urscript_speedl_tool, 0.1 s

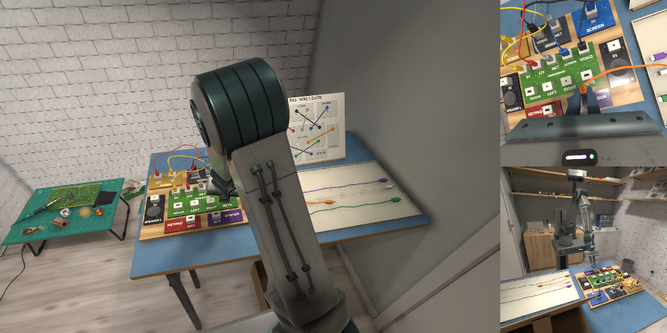R -88 632 537, -13 90 42, 99 14 2, 11. Base. Head -16 43. Camera 1549, 0 68 73, 100 0 0

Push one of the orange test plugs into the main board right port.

speedl(in_tool([0.001, -0.113, 0.023, -0.10, 0.39, -0.53]), a=5)
rq_move(255)
set_base([0.000, 0.000, 0.00])
set_head([0.00, 0.00])
